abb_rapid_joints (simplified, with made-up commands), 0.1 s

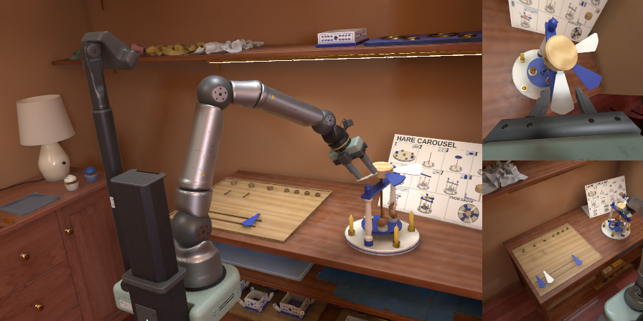R joints 14 15 -23 105 -13 28 -21, 503 -356 1055, 34 -47 -82, -15 -88 45, 50. Torso joints 469. Camera -850 -786 1594, 79 53 -32, 52 -85 -10
MoveAbsJ [13.7,15.0,-22.6,104.9,-12.8,28.4,-20.6], v10, fine, tool0;
g_MoveTo 49.7;
Set_torso [468.9];

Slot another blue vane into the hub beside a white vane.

MoveAbsJ [12.5,12.6,-22.9,104.2,-13.8,31.7,-19.9], v150, fine, tool0;
